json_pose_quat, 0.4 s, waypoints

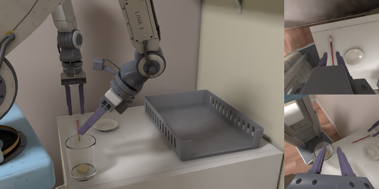R 528 38 127, -50 44 -74, 71 71 -5, 36. L 591 300 56, -3 -10 -99, 95 -31 0, 29. Camera 281 -634 481, 49 80 -36, 85 -52 0
{"right": {"position": [0.528, 0.038, 0.127], "rotation": [0.338, -0.365, -0.860, -0.115], "gripper": 0.036}, "left": {"position": [0.591, 0.300, 0.056], "rotation": [0.031, 0.808, 0.586, -0.041], "gripper": 0.029}}

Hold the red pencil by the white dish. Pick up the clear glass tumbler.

{"right": {"position": [0.519, 0.049, 0.077]}, "left": {"position": [0.591, 0.299, 0.014]}}
